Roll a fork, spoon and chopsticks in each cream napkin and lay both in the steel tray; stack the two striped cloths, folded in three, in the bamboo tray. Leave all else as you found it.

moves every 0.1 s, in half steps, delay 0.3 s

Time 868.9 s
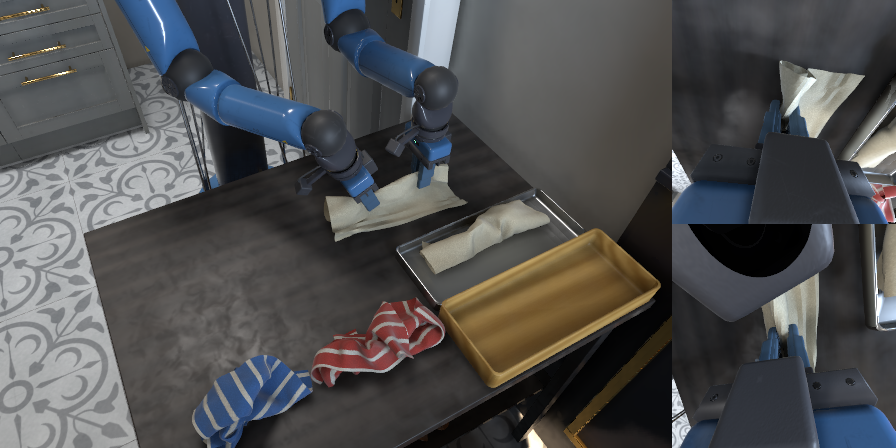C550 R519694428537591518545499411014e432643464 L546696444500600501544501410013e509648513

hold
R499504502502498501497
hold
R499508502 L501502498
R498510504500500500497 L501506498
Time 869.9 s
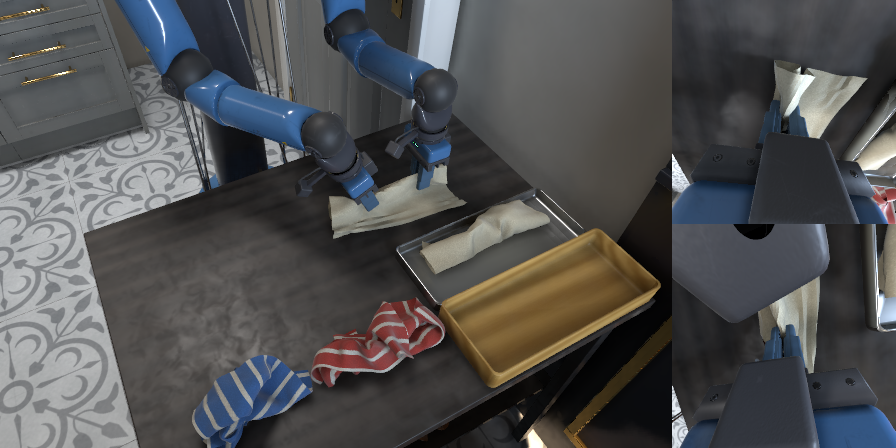C550 R519695428538591518546499411007e432643464 L546697445500600501544501410013e509648514

R500500500500500500500 L500500500500500500500
R498500504502500501500 L500498500500498500500
L501500498500498500506
L500500500
R500500500 L500498500500498500500
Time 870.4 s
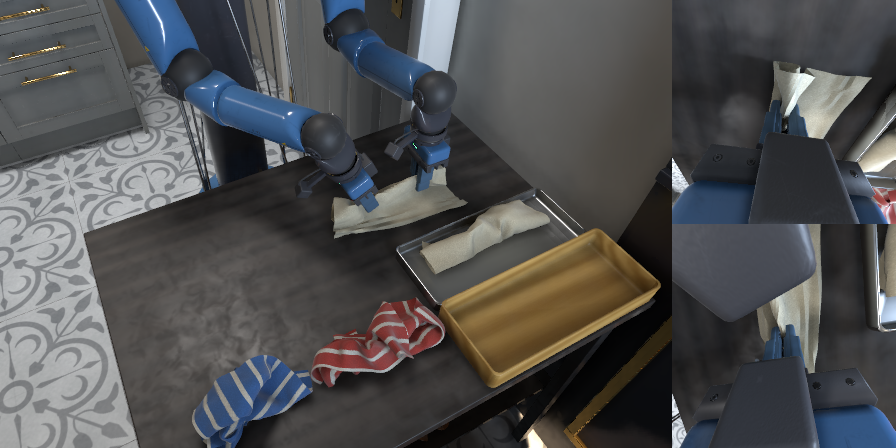C550 R519695428538591518546498411007e432643464 L546698445500600501543501410012e509648514

R500500500
hold
hold
hold
R499500502500500500518 L500500500500498500510
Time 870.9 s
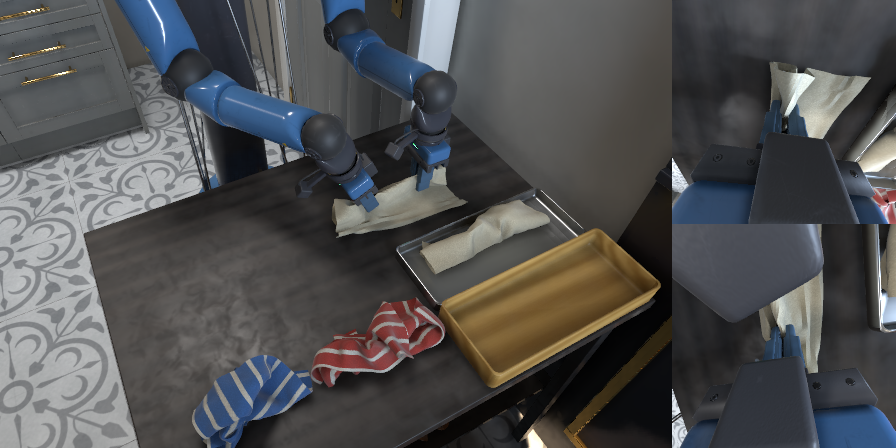C550 R519695428538591519546499411007e432643464 L546698445500600501544501410012e509648514

L502500501500496500508
R499500502
L500500500
hold
hold
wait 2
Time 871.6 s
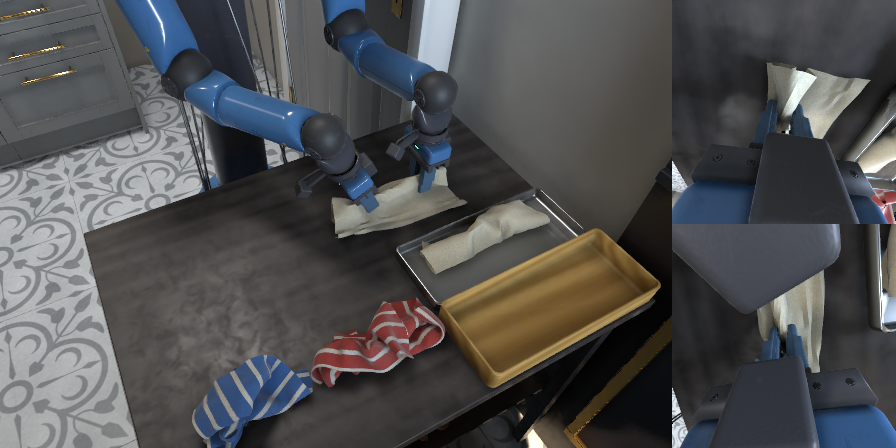C550 R519695428538591519546499411019e432643464 L546698445500600501545501411022e509648514

hold
hold
hold
hold
hold
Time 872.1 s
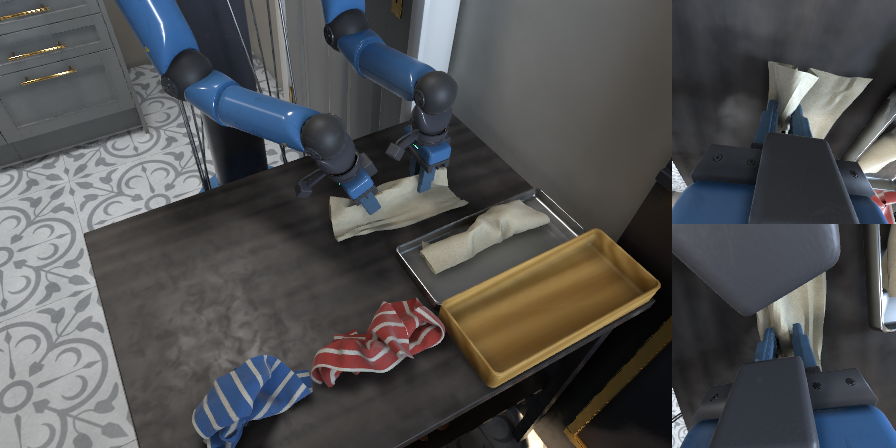C550 R519695428538591519546499411025e432643464 L546698445500600501545501411020e509648514

hold
hold
hold
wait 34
R500500500500500500518 L500500500500500500508
hold
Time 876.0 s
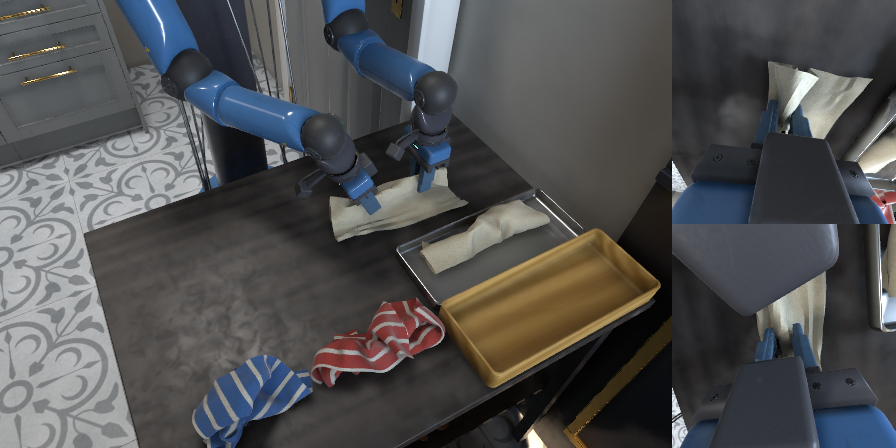C550 R519695428538591519546499411025e432643464 L546698445500600501545501411020e509648514

hold
hold
hold
hold
R499500502500500500517 L500498500500500500508
hold
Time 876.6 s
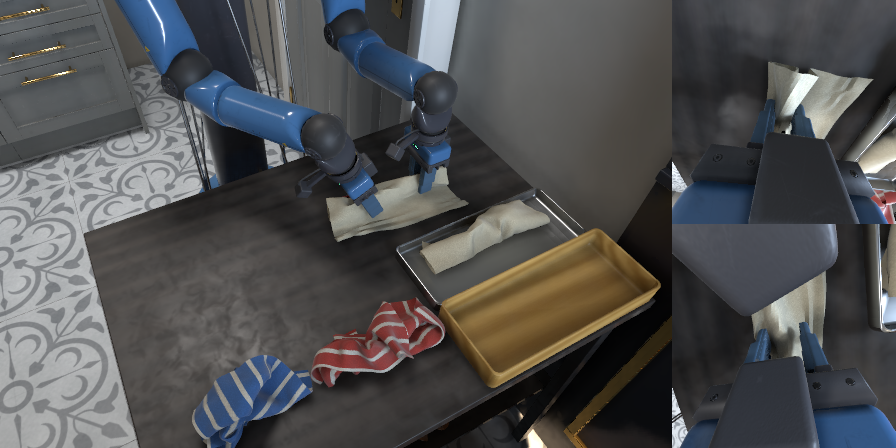C550 R519695428538591519546499411043e432643464 L546698445500600501545501411028e509648514

hold
R500498500
hold
hold
hold
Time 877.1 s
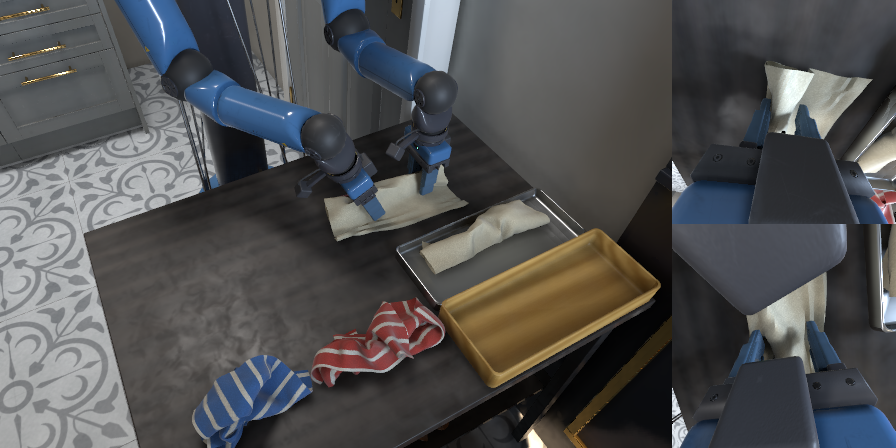C550 R519695428538591519546499411060e432643464 L546698444500600501545501411036e509648514

hold
R495492497 L502492501
R483478494 L503480504
R475468492 L503470504
R474466494 L504468502
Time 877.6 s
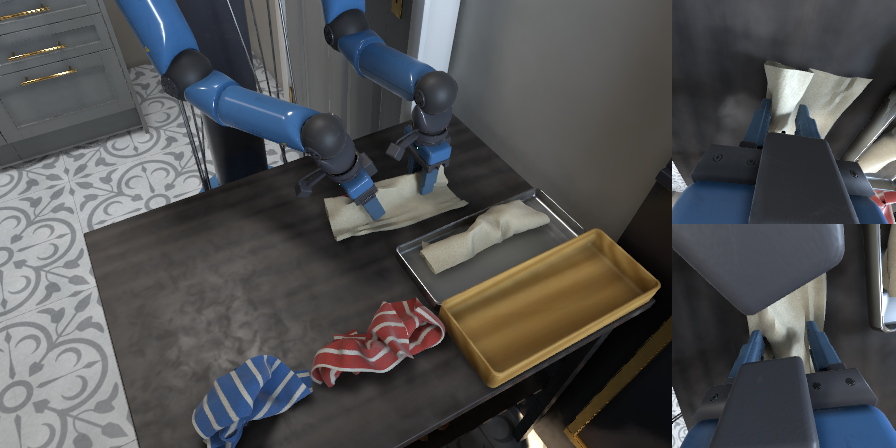C550 R519695428538591519546499411060e432643464 L546698444500600501545501411036e509648514

R474466494 L505468503
R475466492 L505468503
R481474493 L505474503
hold
R498498499 L500498500
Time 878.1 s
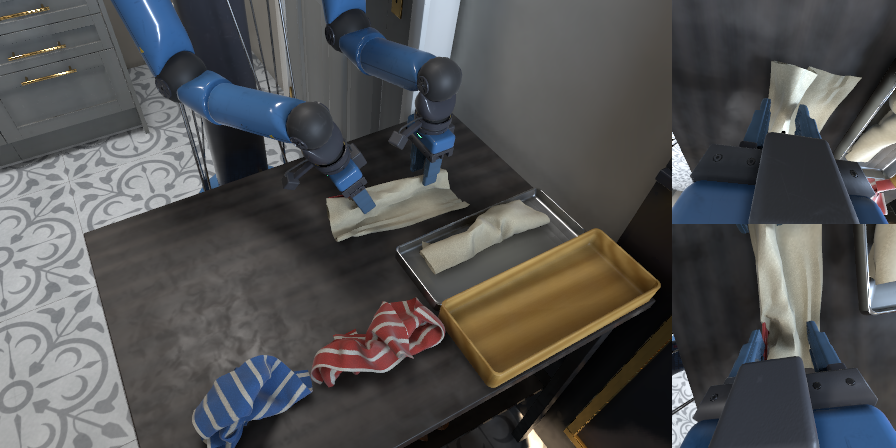C550 R513687426538591519545499411060e429644464 L547691445500600501545501411036e509648513

hold
hold
hold
hold
hold
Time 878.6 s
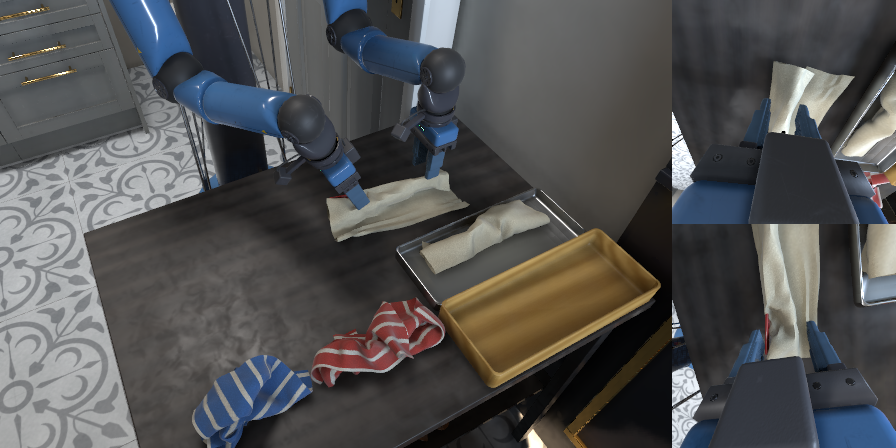C550 R511684425538591519546499411060e428644464 L548688445500600501545501411036e510647512

hold
hold
hold
hold
R477504506495504513481 L512504486498500499489
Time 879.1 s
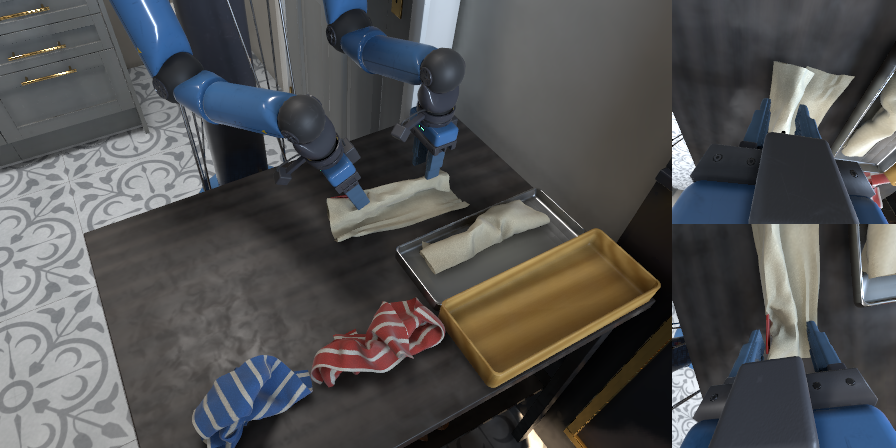C550 R511684425538591519546499411060e428644464 L548688445500600501545501411036e510647512

R453508512492510525460 L522508471498500499478
R448510514491512527500 L524512465
R452510514492510525460 L523512467498500499476
R461510516493508523468 L519514472
R469510516492508521481 L514516476
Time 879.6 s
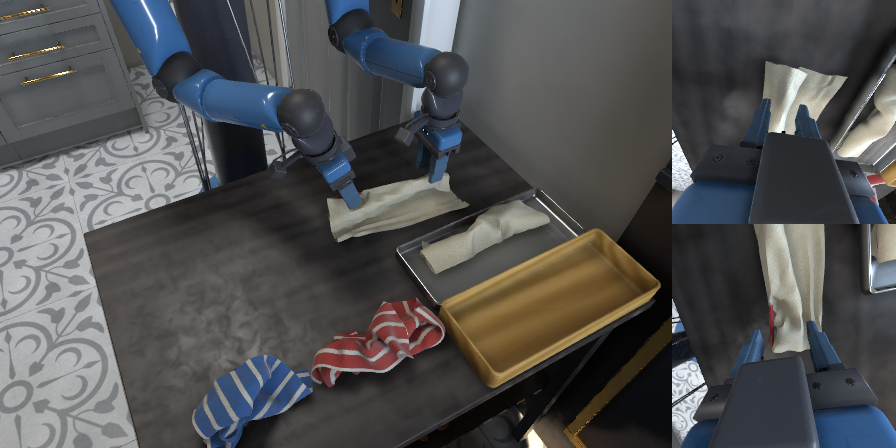C550 R506685426530594514542501409060e427645466 L550689442500600501545501411036e511646510

R474512516493510519500 L513516480
R477514515493508519494 L508516484
R478514513494506517500 L505516489
R483514512494506512500 L504516493500500500503
R487516507495506509500 L501514498
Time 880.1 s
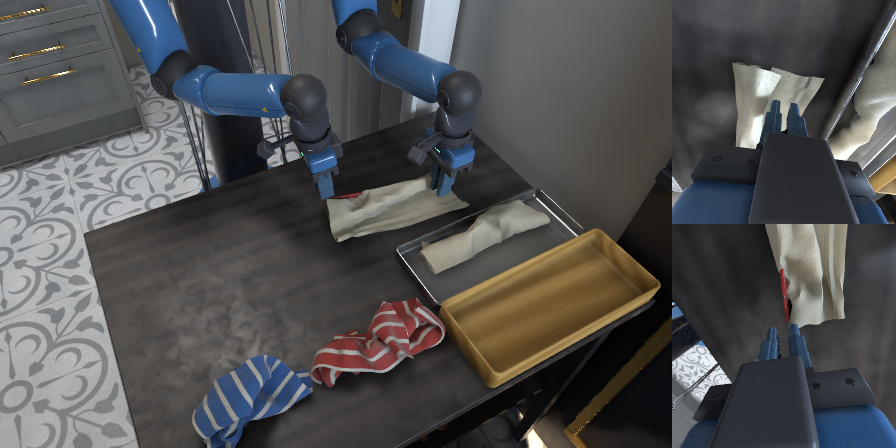C550 R496688430512599506535501406017e424647471 L555693435500600500545500411012e515644504

R493520505 L500514500
R496522503 L500514500498500499497
R499520502500500500500 L500512500
R500512500
R500506500 L499504502
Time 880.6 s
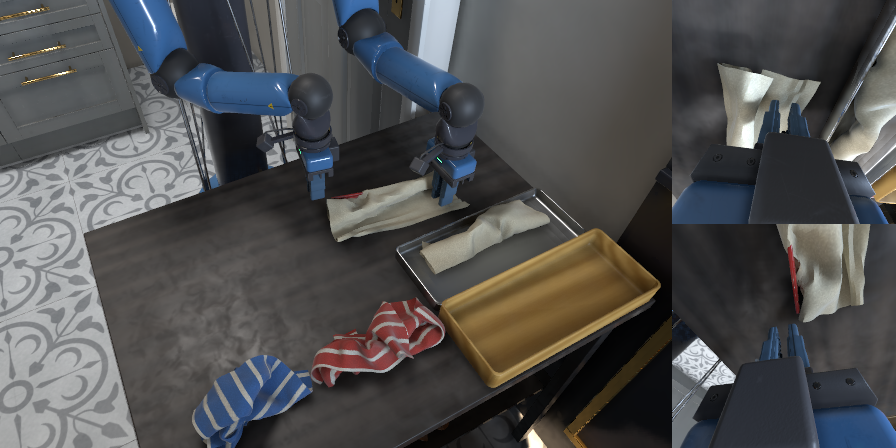C550 R492693433500600500529500404014e424647473 L556698433500600500545500411015e516643502

hold
L500500500
hold
hold
hold
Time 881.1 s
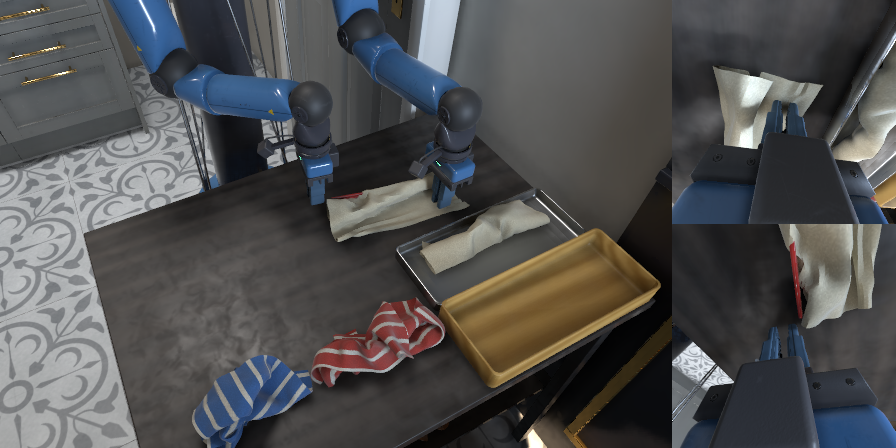C550 R491696433500600500529500404014e423647473 L556700433500600499545499411009e516643503

hold
L500500500
L500502500
L500504500
L500504500
L500504500
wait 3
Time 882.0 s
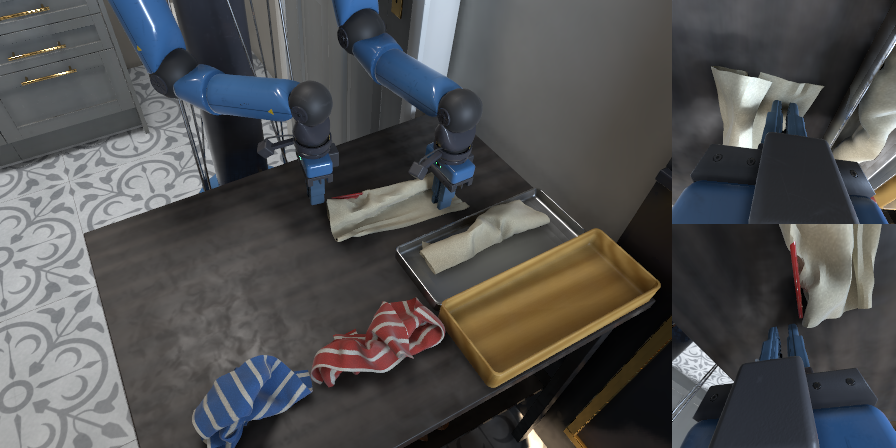C550 R491696433500600500529500404014e423647473 L556700433500600499545499411009e516643503

L499502502
R504500497
R507500490 L500504500
R509500487 L500504500
R510500485
R510500485
R509500487499500502500
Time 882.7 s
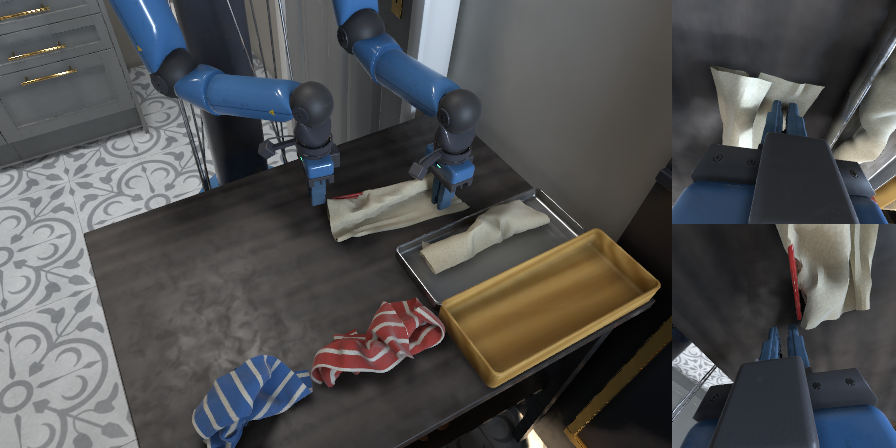C550 R492696432500600500529500404014e424647472 L556701433501600499545499411010e516643503

R507500490
R505500494
hold
hold
hold
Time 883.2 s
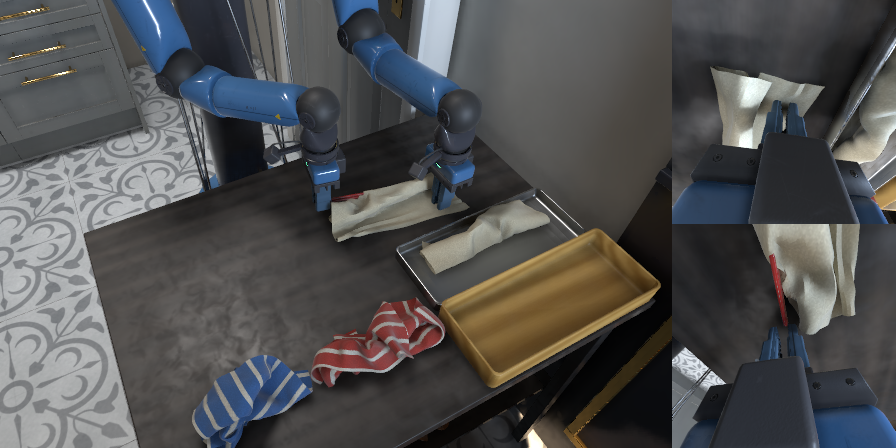C550 R495696429499600500529500404014e427646470 L556701433501600499545499411009e516643503

R509500500
R518498500501500498500
R520498501
R517500502
R511500501
